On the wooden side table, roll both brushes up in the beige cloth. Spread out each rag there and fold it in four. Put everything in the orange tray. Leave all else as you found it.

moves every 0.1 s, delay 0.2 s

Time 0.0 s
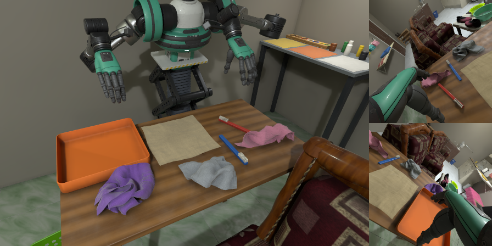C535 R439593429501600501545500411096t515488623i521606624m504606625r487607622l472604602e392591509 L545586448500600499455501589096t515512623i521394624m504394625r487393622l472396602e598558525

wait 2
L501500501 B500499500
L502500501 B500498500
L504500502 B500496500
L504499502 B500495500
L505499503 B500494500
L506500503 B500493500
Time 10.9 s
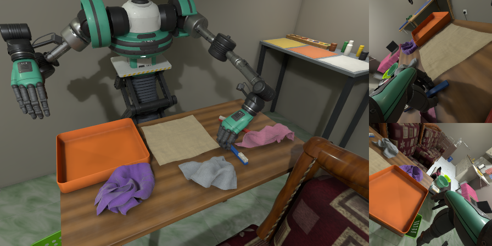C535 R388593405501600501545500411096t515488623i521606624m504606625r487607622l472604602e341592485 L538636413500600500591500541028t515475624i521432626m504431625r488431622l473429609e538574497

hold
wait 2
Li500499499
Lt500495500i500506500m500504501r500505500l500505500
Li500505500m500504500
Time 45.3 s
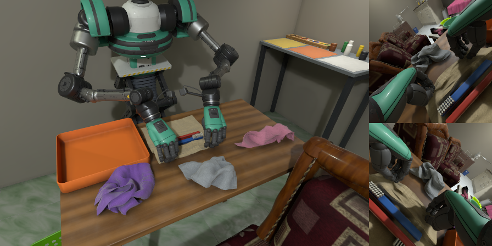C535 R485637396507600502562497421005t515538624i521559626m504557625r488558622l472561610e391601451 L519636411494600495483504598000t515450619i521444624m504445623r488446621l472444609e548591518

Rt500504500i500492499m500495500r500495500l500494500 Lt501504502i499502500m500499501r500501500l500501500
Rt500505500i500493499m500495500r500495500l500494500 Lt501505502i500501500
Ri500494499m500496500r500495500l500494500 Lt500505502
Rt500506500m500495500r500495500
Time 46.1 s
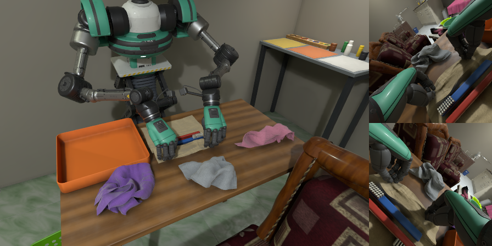C535 R485637396507600502562497421000t515541626i521550626m504548626r488547622l473549610e391601451 L519636411494600495483504598000t515459623i521445625m504445624r488448621l472446609e548591518

Rt504531485i498482491m501493496
Ri499481491
Lr500501500
Rt504527487i497482492
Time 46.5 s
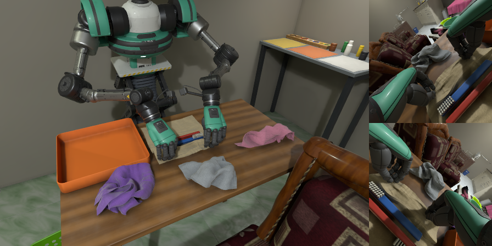C535 R485637396507600503562498421000t514545624i522550626m504548624r488547622l473549610e391601451 L519636411494600495483504598000t515459624i521444625m504445624r488448621l472447609e548591518

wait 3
Lt501496498i500503499m500501500
Lt502486494i499508497m500503499
Lt503478490i499512495m500506498
Lt503480490i499511495
Lt503482491i499512495
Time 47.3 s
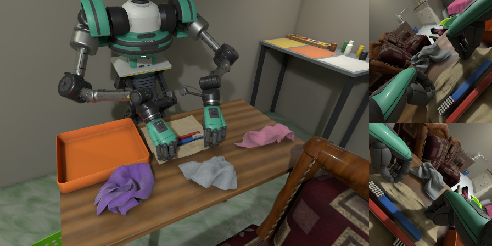C535 R485637396507600502562498421000t514546624i522551626m504548624r488547622l473549610e391601451 L519636411494600495483504598000t515454621i521446624m504447624r488449621l472447609e548591518

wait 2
Li499513495m501504498
hold
Lt504483492
hold
Lr500501500l500501500
Li499514494
Lm500505498
R500500500499500499500 L500499500499500500500
R499499501 L499498501
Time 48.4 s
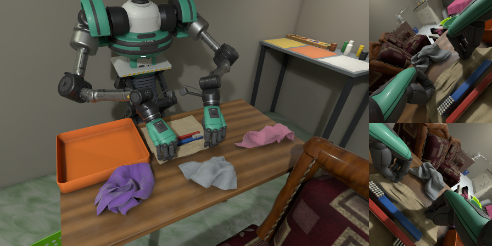C535 R485637396507600502562498421000t514546624i522551626m504548624r488547622l473549610e391601451 L519636411494600495483504598000t515451621i522445625m504448624r488450621l472448609e548591518

R499497501498500498500 L499496501498500500500t503483491
R499495502498500498500 L499494502498500499500
R499493502498500498500 L500494503497500499500
R499493503498500498500 L499494503
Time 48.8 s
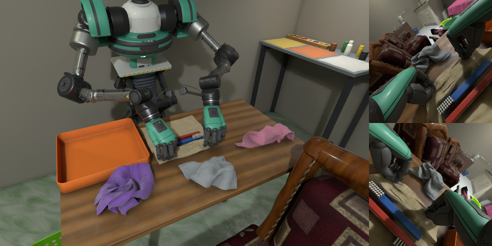C535 R485637397509600501562495421000t514546624i522551626m504548624r488547622l473549610e389602452 L518635411494600493483505598000t515450621i523446625m504448624r488450621l472448609e548591519

R499494502498500498500 L499495502498500500500
R498495502498500499500t501501500i499498499m500502501r500504500l500503500 L499494502498500500500
Rl500504500
Rt501502499i499497499m500501500
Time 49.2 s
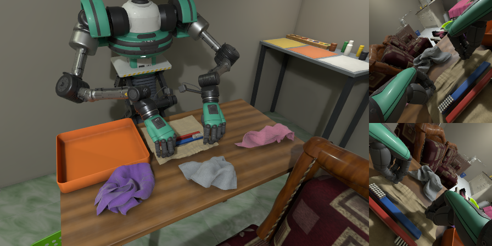C535 R485634397511599498561492422000t514546624i522551626m504548624r488547622l473549610e388602452 L518633412495599491483508598000t515450621i523446625m504448624r488450621l472448609e549592520

Rt501509496i499493497m500499499
Rt501507497i500494498 Lt503486493i498512495m500504498r500499500l500499500
Rt501505498i500495498 Lt502494497i498507498m500501500
R500499500t501502499i500497499m500500501 Lt501502500i499503499m500499500
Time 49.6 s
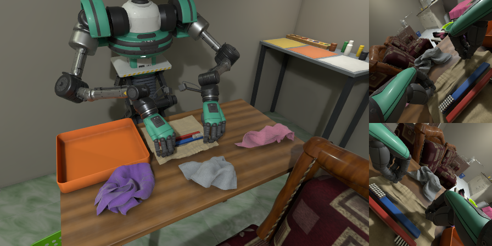C535 R484634397511599497561491422000t514544624i521552626m504550625r488551622l473552610e387602452 L518633412495599490483509598000t515450621i523446625m504448624r488450621l472448609e550592521

Rt500502499m500500501 Lt500507502i499501500m500498501
Rm500500501 Lm500499501
Rm500500499
Lt501496499i500503499m500502500
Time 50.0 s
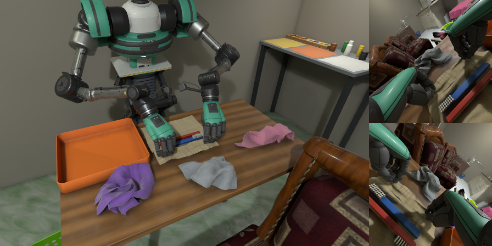C535 R484634397511599497561491422000t515543624i522552626m504549626r488551622l473552610e387602452 L518633412495599490483509598000t514456622i522445625m504446625r488449621l472447609e550592521

Lt500503501i500502500m500503500
Lt500501501i500503500
Lt500508501i500498500m500495500r500494500l500495500
Rt500501499i500499499m500501500r500501500l500502500 Lt501506501i500496500r500493500
Rt500498500i500501500m500502501r500502500 L500499501t501503501i499497500m500496500r500496500
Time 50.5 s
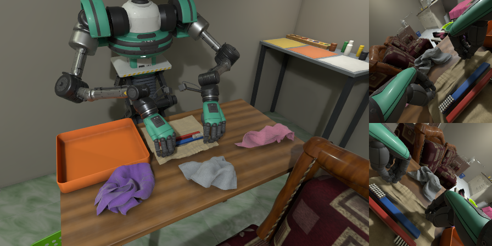C535 R484634397511599497561491422000t515543624i522552626m504550624r488551622l473552610e387602452 L518633412495599490483509598000t514459623i522447625m504448625r488448621l472446609e549592521

R499499501500501500500t500491500i501508500m500509501r500508500l500504499 L499499501500499500500t501505501i499494500m500495500r500494500l500494500
Rt500495500i500503500m500504501r500503500 L499499501501499500500t500502500i500497500m500497500r500497500l501496500
R499499502501501501500t500492500i500507500m500507500r500507500l500506500 L499499501501499500500t500506500i500493500m500494500r500493500l500493500
R499498501501501501500t500497500i499502500m500502500r500502500 L500498501501499500500t500502500i500498500m500498500r500499500l500498500
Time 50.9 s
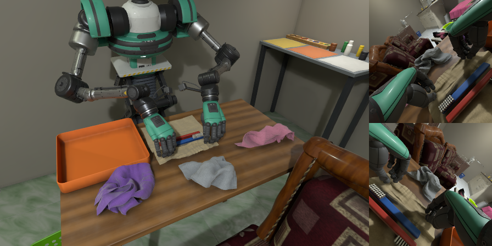C535 R484633398511599497561491421004t514537624i522557626m504556625r488557622l473556609e387602452 L518632413495599490482509598009t515465624i521441625m504441625r488440621l472439609e549592521

R500498501t500493501i499507500m500508500r500507500l500508500 L500498502t500506500i500494500m500494500r500494500l500494500
R500498501500501500500t500498500i499502500m500503500r500502500l500504500 L499498502501499500500t500502500i500499500m500498500r500498500l500498500
R500499502501502500500t501494500i500506499m500507500r500507500l500508500 Lt500507500i500493500m500493500r500493500l500493500
R499499502t501499500i500500499m500501500r500502500l500502500 L499499501500499500500t500502500i500498500m500498500r500498500l500498500
